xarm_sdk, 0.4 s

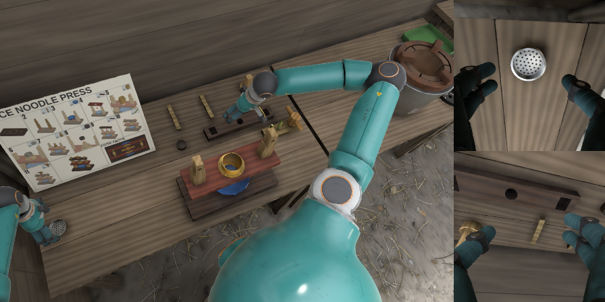R 475 -388 148, 31 -5 -95, 12 99 -1, 81, tips 0 -50 145, 12 48 147, -12 49 147. L 627 288 70, 0 -1 -100, 92 -38 0, 79, tips 0 48 146, 12 -47 147, -12 -47 147. Base. Camera 156 127 1020, 25 -38 -89, -73 -68 9
right.set_servo_cartesian([475.1, -387.5, 147.6, -179.4, 18.2, 173.4])
right.set_gripper_position(548)
right.move_thumb(0.0, -49.8, 145.2)
right.move_index(11.5, 48.4, 146.6)
right.move_middle(-11.5, 48.6, 146.8)
left.set_servo_cartesian([627.3, 288.1, 70.4, 179.8, 0.4, 67.6])
left.set_gripper_position(531)
left.move_thumb(0.0, 48.5, 145.9)
left.move_index(11.5, -47.5, 146.6)
left.move_middle(-11.5, -47.3, 146.7)
base.move(0.0, 0.0, 0.0)

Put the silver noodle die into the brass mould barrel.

right.set_servo_cartesian([475.1, -387.3, 147.6, -179.4, 18.2, 173.4])
right.set_gripper_position(549)
right.move_thumb(0.0, -50.4, 145.2)
right.move_index(11.5, 48.7, 146.6)
right.move_middle(-11.5, 48.3, 146.9)
left.set_servo_cartesian([627.2, 287.9, 58.9, 180.0, 0.2, 67.6])
left.set_gripper_position(462)
left.move_thumb(0.0, 43.5, 145.9)
left.move_index(11.5, -43.0, 146.6)
left.move_middle(-11.5, -42.8, 146.7)
base.move(-0.3, -0.2, 0.0)
